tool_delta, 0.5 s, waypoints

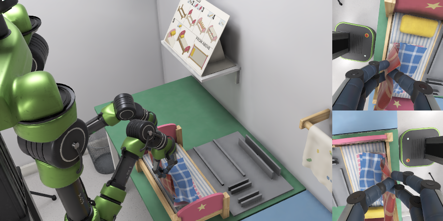R -81 1019 960, 0 100 0, -91 0 -42, 0, tips 0 3 142, 12 14 144, -12 1 146. L -150 1030 1118, 0 100 0, 87 0 49, 0, tips 0 7 146, 12 -5 147, -12 -4 148. Base. Camera 1292, -5 61 79, 100 8 0

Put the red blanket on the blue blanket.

R501418556468500501501t500515490i500492497m500482491 L495568561532500501500t500475485i500519490m500521488 B500500500
